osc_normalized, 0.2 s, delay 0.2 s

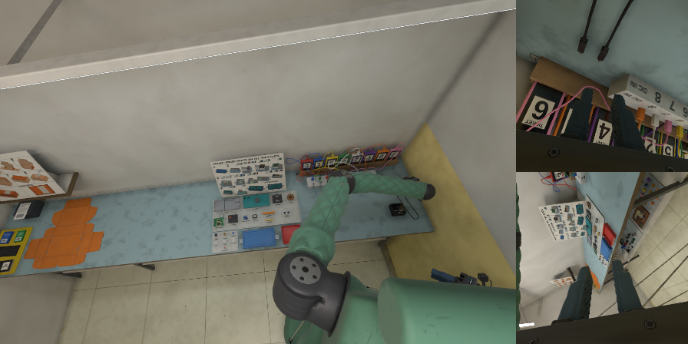R 382 -236 292, 19 88 -43, -21 -39 -90, 24. L 888 -74 97, 51 48 -71, -75 66 -10, 23. Base. Camera 3 235 1422, 42 30 -85, 42 -90 -11

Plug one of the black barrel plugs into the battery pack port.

[0.000, 0.000, 0.000, 0.000, 0.000, 0.000, 0.56, 0.001, -0.009, -0.068, 0.007, 0.005, -0.009, 0.59, 0.000, 0.000, 0.000]
